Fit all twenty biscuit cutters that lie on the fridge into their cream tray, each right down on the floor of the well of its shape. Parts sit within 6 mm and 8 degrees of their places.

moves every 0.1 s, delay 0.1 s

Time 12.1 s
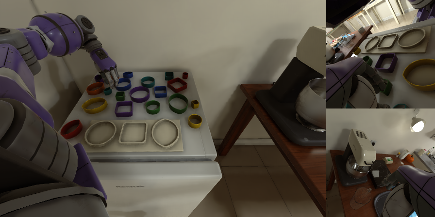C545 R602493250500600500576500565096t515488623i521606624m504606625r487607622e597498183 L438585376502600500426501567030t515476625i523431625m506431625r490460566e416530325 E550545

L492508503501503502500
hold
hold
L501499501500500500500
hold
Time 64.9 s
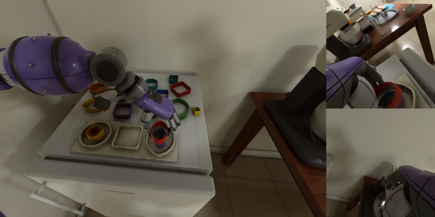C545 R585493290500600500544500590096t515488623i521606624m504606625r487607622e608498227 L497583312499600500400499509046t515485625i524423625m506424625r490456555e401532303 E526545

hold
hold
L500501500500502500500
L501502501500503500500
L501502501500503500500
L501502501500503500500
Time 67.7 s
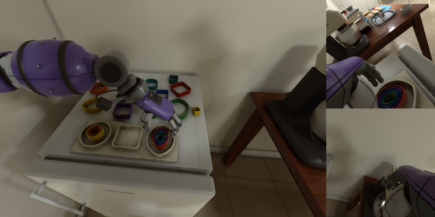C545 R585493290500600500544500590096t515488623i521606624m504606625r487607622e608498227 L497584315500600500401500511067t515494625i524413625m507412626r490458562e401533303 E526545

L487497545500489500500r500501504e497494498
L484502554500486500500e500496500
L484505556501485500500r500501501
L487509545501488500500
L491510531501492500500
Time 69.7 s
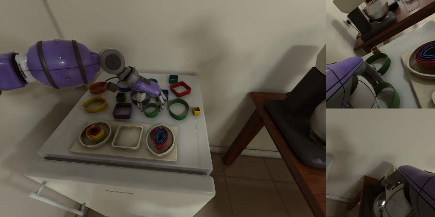C545 R585493290500600500544500590096t515488623i521606624m504606625r487607622e608497227 L488590344500600500401500485055t515490625i524420626m507421626r490460563e402534304 E526545

L488472492i500505499r500500497
L478479486r500500497
L468489481r500500497
L456495475500500500500
L449499470r500499497
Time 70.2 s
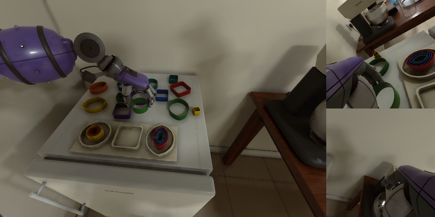C545 R585493290500600500544500590096t515488623i521606624m504606625r487607622e608498227 L474581336500600501401500485054t515490624i524421625m507421625r490460559e391530292 E526545

L446500467
L448501468
L452502471r500499499e479496447
L458503475
L469504482
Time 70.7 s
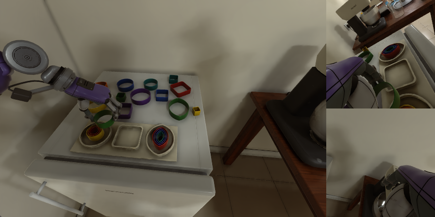C545 R585493290500600500544500590096t515488623i521606624m504606625r487607622e608498227 L448581321500600501401500485054t515490624i524421625m507421625r490458556e377527263 E526545

L479505488r499499499
L489504494
hold
hold
L500500500
hold
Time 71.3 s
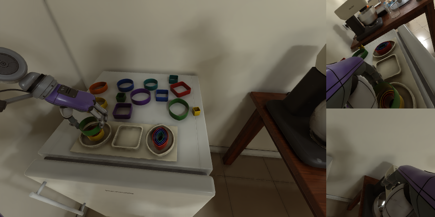C545 R585493290500600500544500590096t515488623i521606624m504606625r487607622e608498227 L443583317500600500401500485054t515490624i524421625m507421625r489457555e376527257 E526545

L501503500
L502508500
L502512500
L501514499
L500515500
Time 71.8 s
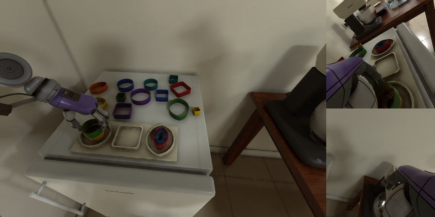C545 R585493290500600500544500590096t515488623i521606624m504606625r487607622e608498227 L443587317500600500401500485054t515490624i524421625m507421625r489457555e376527258 E526545

L500515500
L500512500
L499507500
L499503500
hold
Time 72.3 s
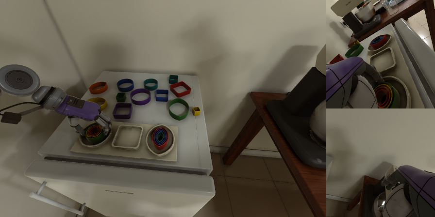C545 R585493290500600500544500590096t515488623i521606624m504606625r487607622e608498227 L443592317500600500401500485056t515491624i524420626m507421626r489457555e376527259 E526545

hold
L500500500t500496500i500502500m500502500
Lt501500500i500500501m500501500
Lt500501500i500499500m500499500
L500499500t500501500i500498500m500498500
L500497500t500502500m500497500
L500493500t500503500i500497500m500497500
L500487500t500505500i500492500m500492500r500501504
L500483501t500502500r500501505e499503496
L499484504500496500500r501501505
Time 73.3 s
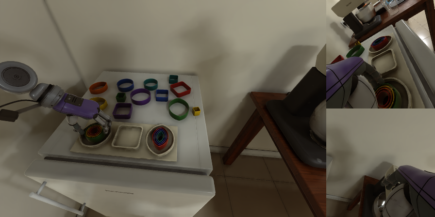C545 R585493290500600500544500590096t515488623i521606624m504606625r487607622e608498227 L443588317500600500401500485067t515496624i524413626m507414626r489458558e376527258 E526545

L498487509500492500500r501501505
L495492516500485500500r500501505
L493497524500478500500r500501504
L490499531500471500500
L489499536500467500500
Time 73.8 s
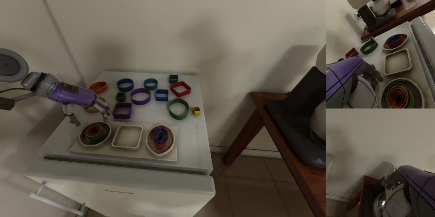C545 R585492290500600500544500590096t515488623i521606624m504606625r487607622e607497227 L441583325500600500409500459069t515495624i524411626m507411626r490460565e376525258 E526545

L488500539501465500500e501499509
L488500539501464500500e503500514
L488499540501463500500e504501518
L488501539500464500500e506503523
L488500541501463500500e507506526
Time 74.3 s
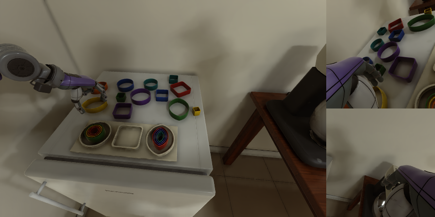C545 R585493290500600500544500590096t515488623i521606624m504606625r487607622e608498227 L434583346500600499452499412070t515495624i524411626m507411626r490460566e378526267 E526545

L488500539501464501500
L487499540501463501500
L487500540501463501500
L488500540501463501500
L488500539501464501500
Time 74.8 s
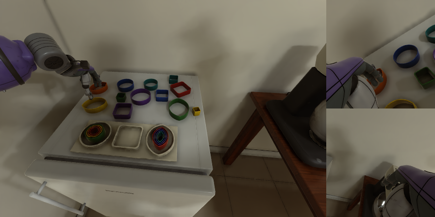C545 R585493290500600500544500590096t515488623i521606624m504606625r487607622e608498227 L428584367500600500516500401070t515495624i524411626m507411626r490460566e386530285 E526545

L489503536500467501500
L491506530500472501500
L493509523501478501500
L495511515501485501500
L497508508500492501500
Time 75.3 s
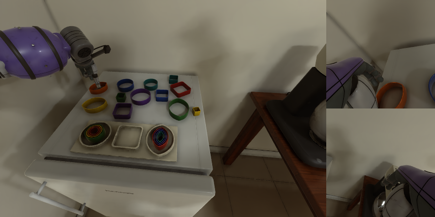C545 R585493290500600500544500590096t515488623i521606624m504606625r487607622e608498227 L423586382500600500562500422070t515495624i524411626m507411626r490460566e397534299 E526545

hold
hold
hold
L500509499t500495500i500505500m500505500
L500518499
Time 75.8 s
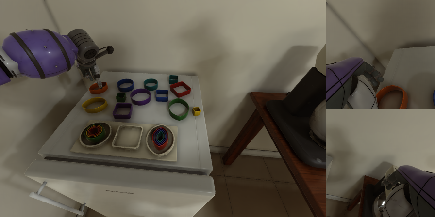C545 R585493290500600500544500590096t515488623i521606624m504606625r487607622e608498227 L422588384500600500566500425069t515495624i524411626m507411626r490460566e398534300 E526545

L500517500t500495500i500504500m500505500
L500510500t500495500i500505500m500505500
L501504500i500505500m500505500
Lt500501500i500501500m500500499
L500501500t500496500i499501500m500501499
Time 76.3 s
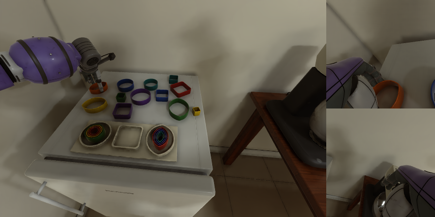C545 R585493290500600500544500590096t515488623i521606624m504606625r487607622e608498227 L423594384500600500566500425058t515490624i524418626m507418626r490460566e399536301 E526545

L500499500t501490500i499503500m500503500r500500497
L500490500m500504500e500494501
L501480499i500504500m500505500r500500497
L504473496500503500500t500492499i500505499r500500497
L508473491500508500500
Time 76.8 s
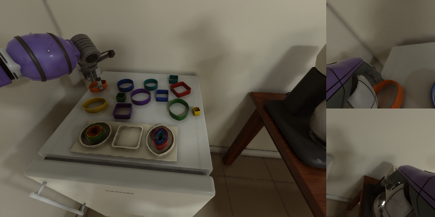C545 R585493290500600500544500590096t515488623i521606624m504606625r487607622e608498227 L423588383500600500565500424056t515489625i524417626m507417626r490460562e398533300 E526545

L516479485500515500500r500500497
L523488478500522500500
L531495470500529500500r500499497
L536499465499533500500
L539500463499535499500
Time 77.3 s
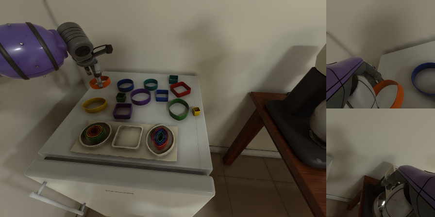C545 R585493290500600500544500590096t515488623i521606624m504606625r487607622e608498227 L435581372499600501533501405056t515489624i524418625m507418626r490459558e390531291 E526545

L540500462499537499500r500499499
L540501461499537499500
L540501461499537500500
L539501462500536500500r500499499
L539500463500536499500
